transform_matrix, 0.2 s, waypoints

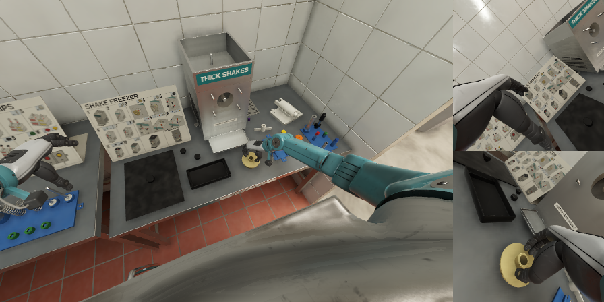R 482 -302 766, 0 0 -100, 87 50 0, 41, tips 15 20 124, 24 77 125, 6 76 125. L 448 280 1100, 31 -5 -95, -94 16 -31, 96, tips 15 12 123, 21 -106 124, 4 -106 125. Base. Camera 100 -25 1476, 53 -20 -82, -35 -94 0
right matrix: -0.500 0.866 0.000 0.482 0.866 0.500 0.004 -0.302 0.003 0.002 -1.000 0.766; gripper: 0.041; thumb: 0.015 0.020 0.124; index: 0.024 0.077 0.125; middle: 0.006 0.076 0.125
left matrix: -0.166 -0.938 0.306 0.448 -0.986 0.158 -0.052 0.280 0.000 -0.310 -0.951 1.100; gripper: 0.096; thumb: 0.015 0.012 0.123; index: 0.021 -0.106 0.124; middle: 0.004 -0.106 0.125
base: 0.000 0.000 0.000

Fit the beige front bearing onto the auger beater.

right matrix: -0.500 0.866 0.001 0.482 0.866 0.500 0.003 -0.301 0.002 0.002 -1.000 0.761; gripper: 0.036; thumb: 0.015 0.021 0.124; index: 0.024 0.075 0.125; middle: 0.006 0.075 0.125
left matrix: -0.166 -0.937 0.306 0.448 -0.986 0.158 -0.052 0.280 0.000 -0.310 -0.951 1.100
